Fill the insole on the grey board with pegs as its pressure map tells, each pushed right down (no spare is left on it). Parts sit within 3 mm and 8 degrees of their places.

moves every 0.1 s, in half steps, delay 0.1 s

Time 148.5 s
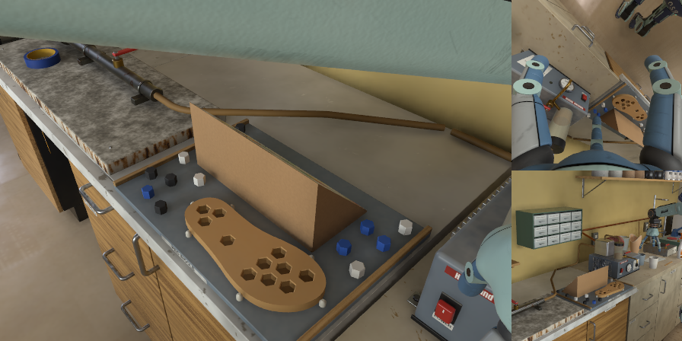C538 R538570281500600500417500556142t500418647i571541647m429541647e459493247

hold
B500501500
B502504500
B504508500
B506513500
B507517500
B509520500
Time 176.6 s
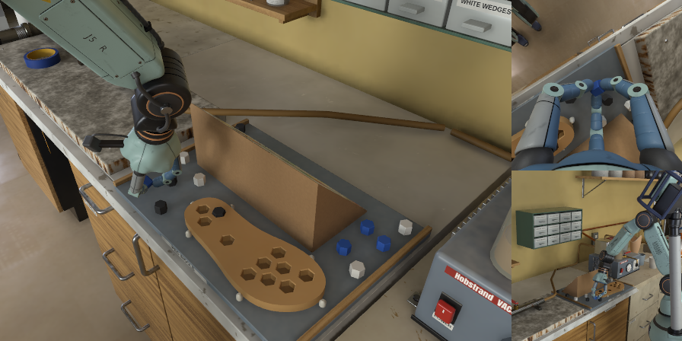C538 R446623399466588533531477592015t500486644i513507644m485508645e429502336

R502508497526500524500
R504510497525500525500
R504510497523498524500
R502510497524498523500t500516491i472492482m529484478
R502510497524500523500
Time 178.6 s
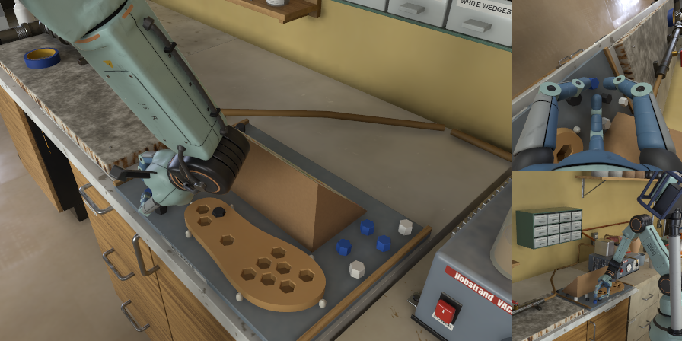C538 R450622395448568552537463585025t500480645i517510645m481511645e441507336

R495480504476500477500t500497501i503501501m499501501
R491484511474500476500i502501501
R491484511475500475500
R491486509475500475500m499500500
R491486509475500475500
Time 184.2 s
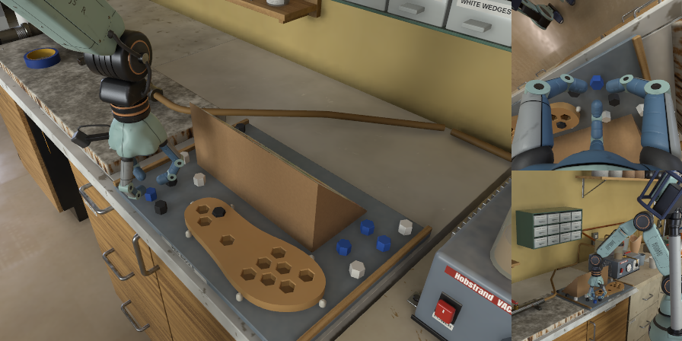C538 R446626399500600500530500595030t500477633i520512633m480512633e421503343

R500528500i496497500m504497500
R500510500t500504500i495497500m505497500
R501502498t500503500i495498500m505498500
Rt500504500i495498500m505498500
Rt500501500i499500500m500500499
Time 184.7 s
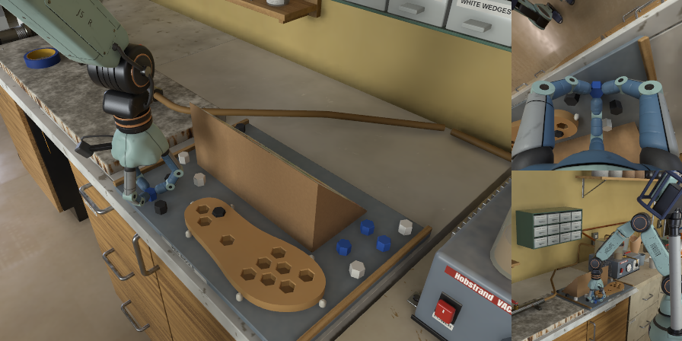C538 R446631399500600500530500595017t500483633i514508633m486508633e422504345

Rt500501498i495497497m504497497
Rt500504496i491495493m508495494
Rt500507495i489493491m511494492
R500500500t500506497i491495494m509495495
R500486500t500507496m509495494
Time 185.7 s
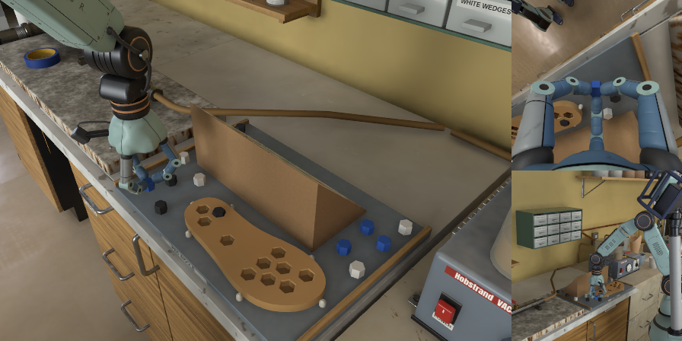C538 R447622398500600500537500593014t500483632i513507632m487507632e420501339

R558496457500532500500
R571498446500532500500
R576500442500530500500
R574500445498530499500i493496495m507496495
R562500454498530499500
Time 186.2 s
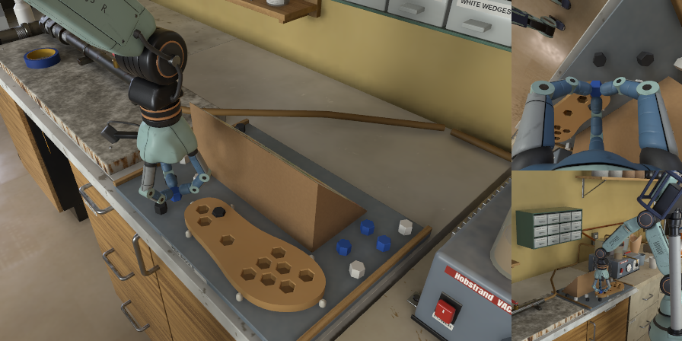C538 R465621385499600501562500578014t500483632i513507632m487507632e425500334

R544500467498528499500
R521500482498518499500
Ri494496496
hold
hold
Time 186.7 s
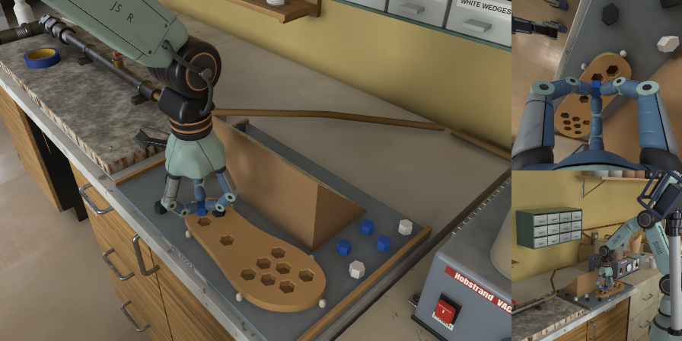C538 R473621379500600500575500567014t500483632i513507632m487507632e427500333

R502518505
R502536508
R502536505
R499528502
R498526499
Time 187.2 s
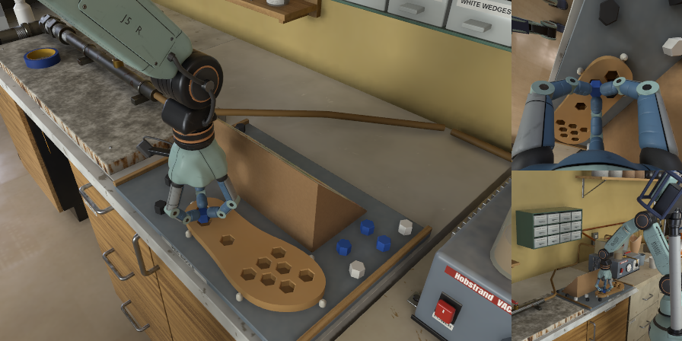C538 R473627380500600499574501567014t500483632i512507632m487507632e431503337

R499528502
R499516502m508495495
Rt500507497i491496494m509495494
Ri490495494m510495494
R497512501500500500500
hold
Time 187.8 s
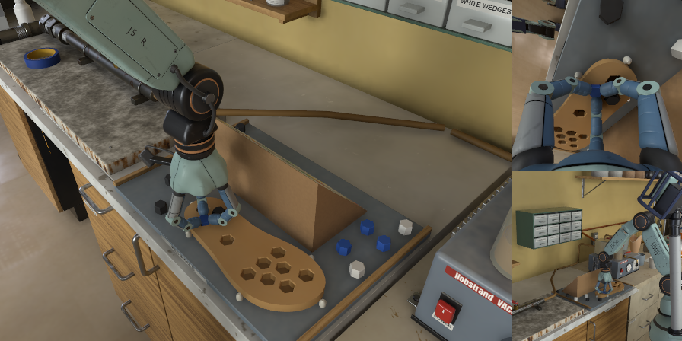C538 R473630380500600500574500567015t500483631i512507631m487507631e432504338

Rt500507497
R499510502
R499500502
R499492502
R499492502
hold
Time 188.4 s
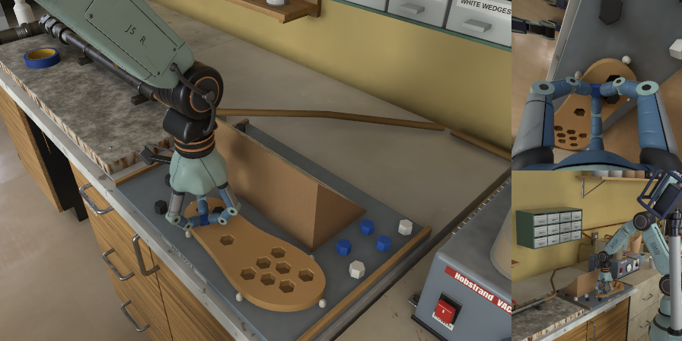C538 R473629380500600500575500567014t500483632i512507632m487507632e431504338

hold
R500498500
hold
R500496500i492495494m509495494
R500496500t500505497i494496495m508496495
R499496502
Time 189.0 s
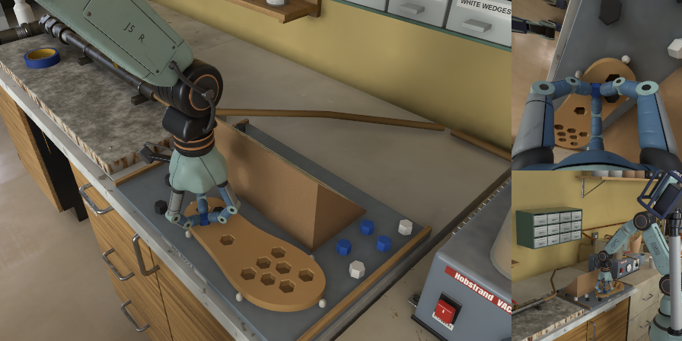C538 R473628380500600500574500567014t500483632i512507632m487507632e431503337

hold
R500500500
hold
R500498500
R500486500i493496495
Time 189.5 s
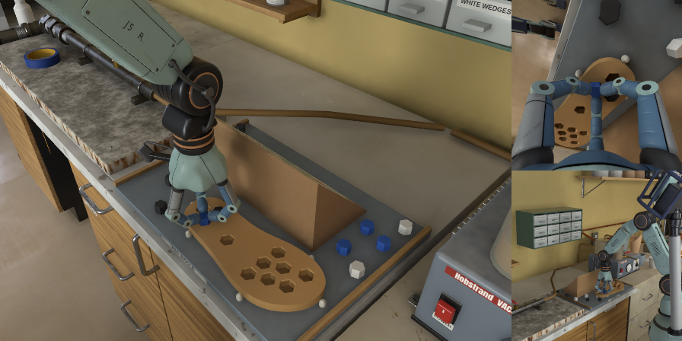C538 R473628380500600500574500567014t500483632i512507632m487507632e431503337

R500474500
R497472501
R493478505
R474490518
R453498531
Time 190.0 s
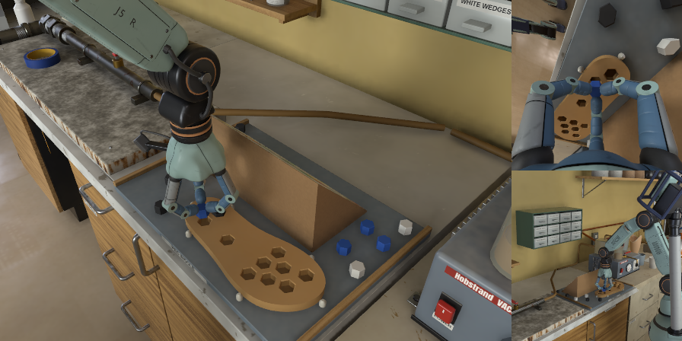C538 R472622381500600500575500567014t500483632i512507632m487507632e427501335

R433500545
R417500554
R410500560
R412500559t500506496i492495493m509495494
R431506546t500507496i491495493m510495493
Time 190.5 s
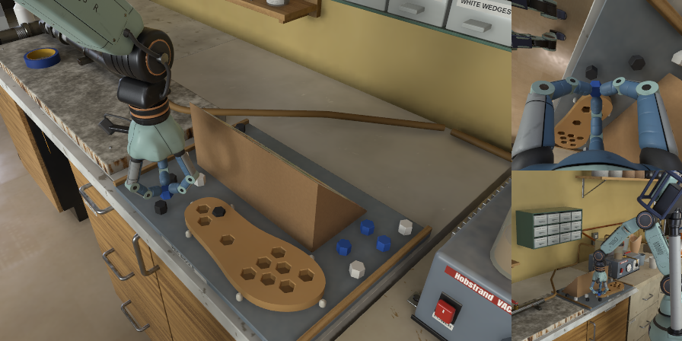C538 R451622395501600499574500567014t500483632i512507632m487507632e420501339

R449514534m511494493
R473528519t500506496i492495494m509495494
R492538507t500505497i493496495m507496495
R500532500
R501522498
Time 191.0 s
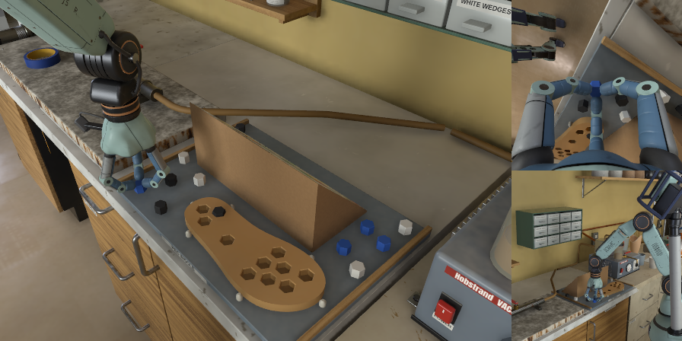C538 R442628401500600499574500567014t500483632i512507632m487507632e420504345

hold
hold
Rt500504497i495497496m506497496
R500498500t500501499i498499499m502499499
R500492500t500499500i501501500m499501500
R500484500t500497500i503502500m497502500
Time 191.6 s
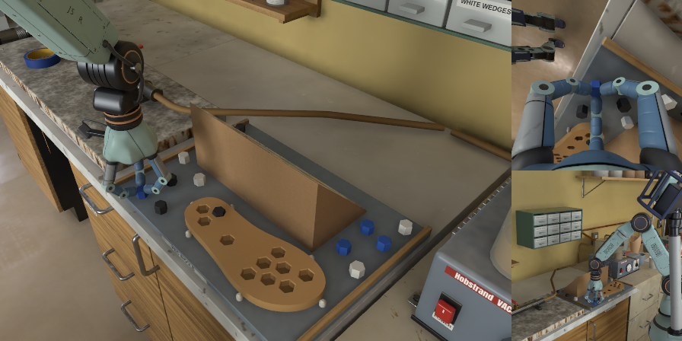C538 R442630401500600500575500567014t500483632i512507632m487507632e420504345

R503474502500498500500t500494500i505503500m495503500
R510470506500494500500i507504500m494504500
R529480518500490500500
R544492532500488500500i504502501
R551504535500488500500t500499501
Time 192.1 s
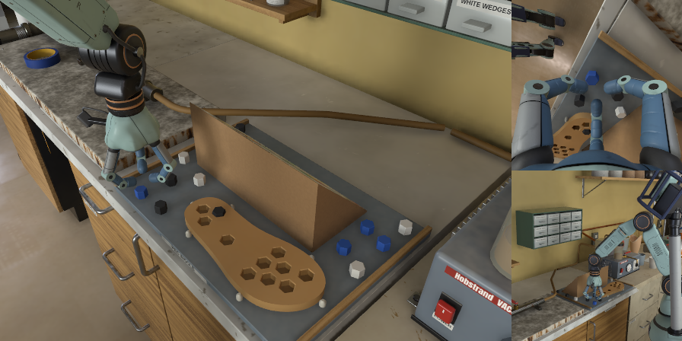C538 R446624404500600500571500571029t500477632i519511632m481511632e421504345

R549510532500488500500
R529508518500492500500
hold
R500500500
hold
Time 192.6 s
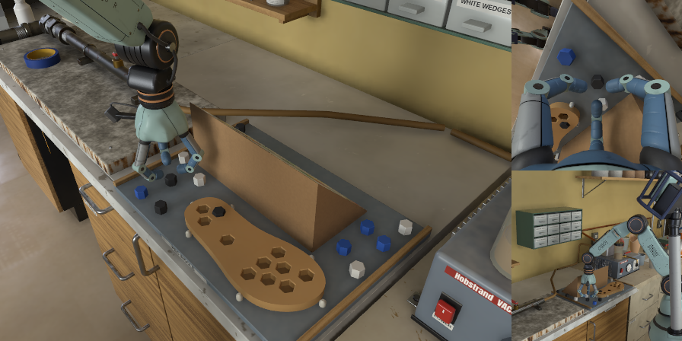C538 R454625409500600500566500575031t500476633i520511633m480512632e425508349

R499504502t500506500i495498500m504498501
R498520503
R498534503t500505500i495498500m504497500
R499526502t500504500i495497500m505497500
R500512500t500504500i496497500m505497500
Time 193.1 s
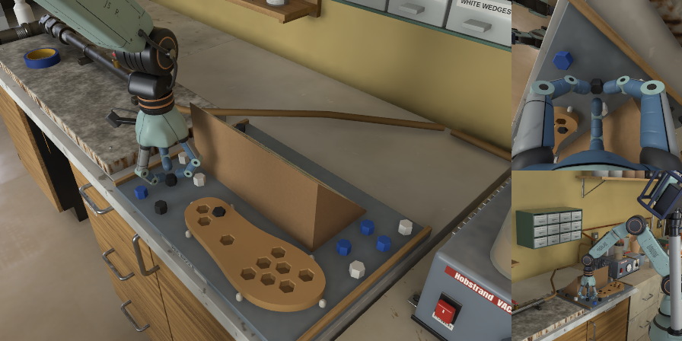C538 R454630410500600500566501575020t500482633i515509633m484509633e426510352

Rt500504500i496497500m505497500
Rt500500499i499499499m501499499
Rt500502497i495497496m505497496
Rt500506495i491495493m509494493
Rt500508495i489494492m511493492
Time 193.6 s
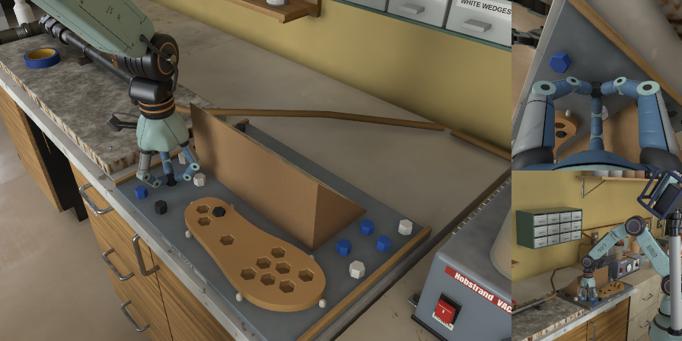C538 R454631410500600500566500575015t500484632i513507632m486508633e426510352

Rt500507496i490495493m510494493
R500498500t500505497i493496495m508496495
R500486500
R500470500
R502458497500502500500m507495495
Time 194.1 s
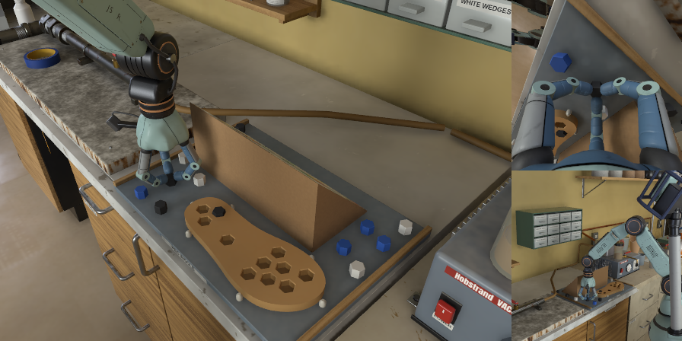C538 R454629410500600500566500575014t500484632i513507632m487508632e425508350

R505456491
R518470476500504500500
R533486457500506500500
R549496433500508500500
R558500416500508500500
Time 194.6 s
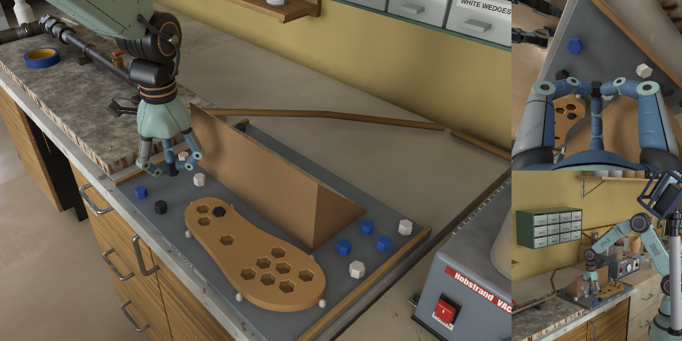C538 R459621402500600500569500573014t500484632i512507632m487508632e425504342

R564500410500506500500m508495494
R564500410498506499500m507495495
R563500412498506499500i492495495m508495494
R559500414498506499500t500506496i491495494m509494493
R552500428498506499500t500507496i490494493m510493492
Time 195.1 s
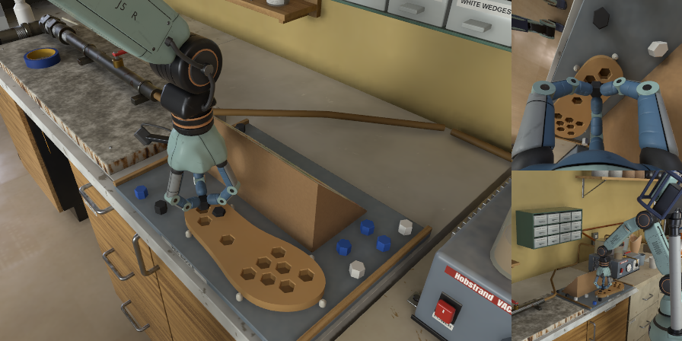C538 R477621378500600501573500568014t500484632i512507632m487508632e429501333

R536500447498506499500
R519500474
Rt500505497i493496495m507495495
R500500500
hold
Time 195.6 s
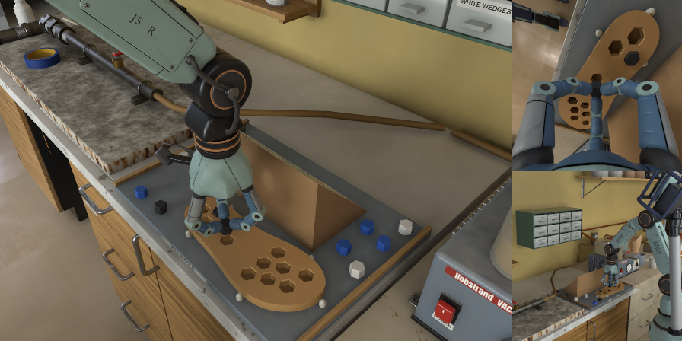C538 R483621368500600500575500566014t500484632i512507632m487508632e431501330

R500502500
R501518503
R500534504
R500534504
R499528502
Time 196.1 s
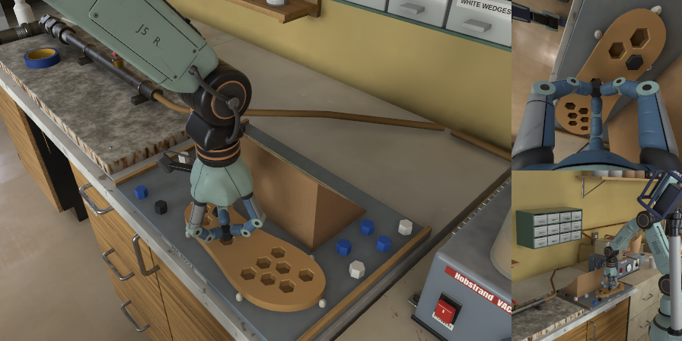C538 R483626369500600500575500566014t500484632i512507632m487508632e434503333

R498526499
R498530499m509495494
R499524502t500506496i492495495m510494493
Rt500507497i491494495m511493493
hold
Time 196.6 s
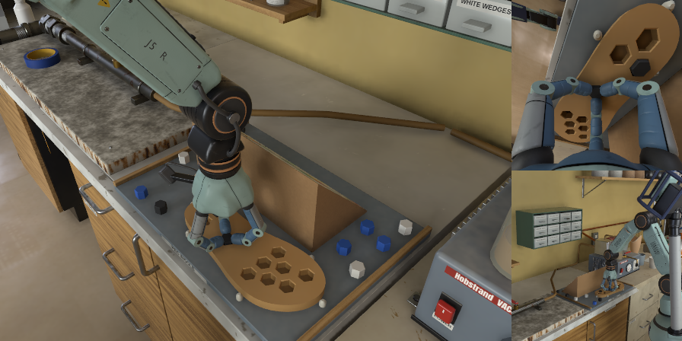C538 R483630369500600500575500566015t500484631i512507631m486507632e435504334

Ri491495495
hold
R500500500
R500492500
R500492500
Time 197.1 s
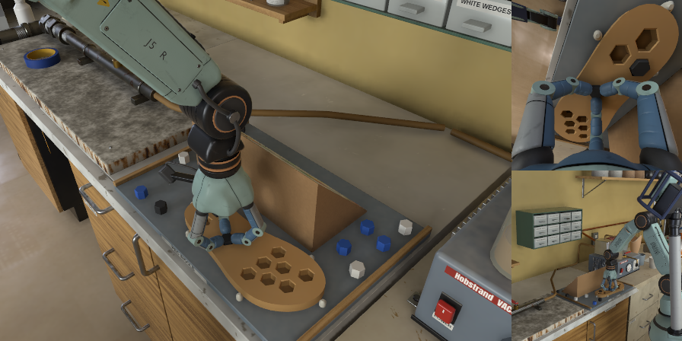C538 R483629369500600500575500566014t500484633i512507632m486507633e435504334

Rt500506496i493495495m510494493
Rt500505497i495496496m508495494
hold
Rt500504498i496497497m506496496
R500502500t500501499i499499499m502499499
R499502502t500499500i501501500m499501500
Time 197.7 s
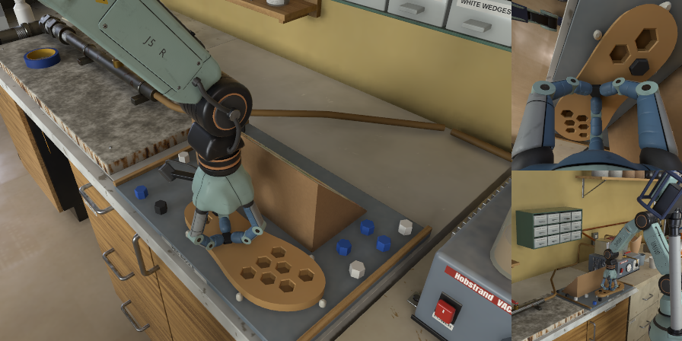C538 R483629369500600500575500566014t500484633i512507632m486507633e435504334

R496484503500496500500t500497500i503502500m497502500
R491466504500490500500t500494500i505503500m495503500
R475472516500484500500t500494500i507504500m494504500
R455488532500478500500i506503500m496503500
R433498547500476500500t500498500
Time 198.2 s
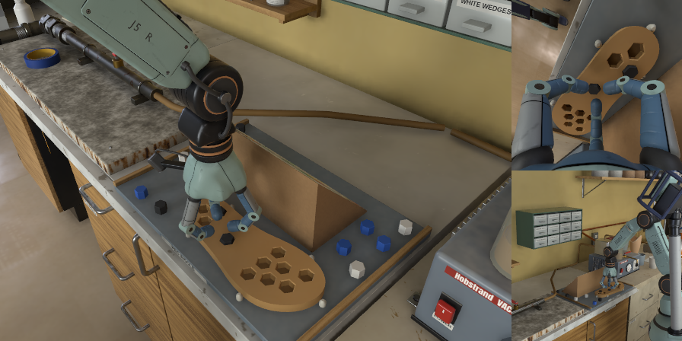C538 R478624373500600500567500574028t500477633i518511632m480511633e430501333

R418500557500476500500
R412500559502478501500
R415502558501478503500
R432506549499476502500
R451510535500478500500
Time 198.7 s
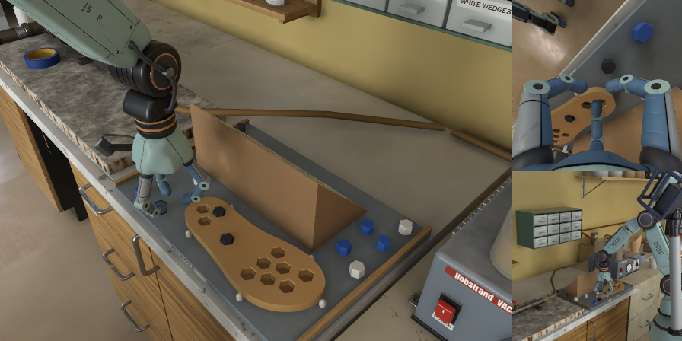C538 R456624388500600499549500587031t500477633i520511632m480512633e422500337

R474508518502486501500
hold
hold
R500500500
R500504500t500506500i496498500m505498500
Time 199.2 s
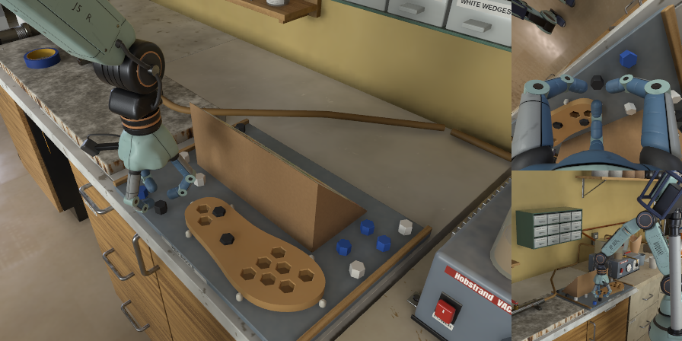C538 R452625390500600500543500590031t500477633i520511632m480512633e422500338

R500520500
R499534502t500505500m505497500
R501526503t500504500i496498500m505497500
R500510500t500503500i496498500m505497500
Rt500501500i496498500m505497499
